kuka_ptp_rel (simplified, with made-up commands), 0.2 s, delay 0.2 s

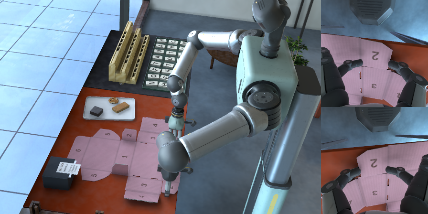R joints 63 45 -104 115 -60 -28 62, 359 -162 14, 0 12 -99, 0 99 12, 55, tips 0 -40 132, 23 103 129, 0 32 131, -23 103 129. L joints 76 37 -121 114 -51 -24 70, 360 141 13, 0 -11 -99, 0 99 -11, 56, tips 0 40 133, 23 -101 130, 0 -33 131, -23 -101 130. Torso joints 896. Base. Camera 367 1333 1344, 4 -80 -60, -99 -11 8

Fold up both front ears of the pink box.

R: PTP_REL {A1 -1.06, A2 4.29, A3 1.94, A4 1.77, A5 5.47, A6 5.05, A7 -4.99}
R: GRIP(43.4)
R: SET_thumb({thumb_x 0.0, thumb_y 2.6, thumb_z -1.2})
L: PTP_REL {A1 -0.46, A2 4.90, A3 1.47, A4 1.86, A5 5.22, A6 3.88, A7 -4.98}
L: GRIP(44.4)
L: SET_thumb({thumb_x 0.0, thumb_y -2.0, thumb_z -2.0})
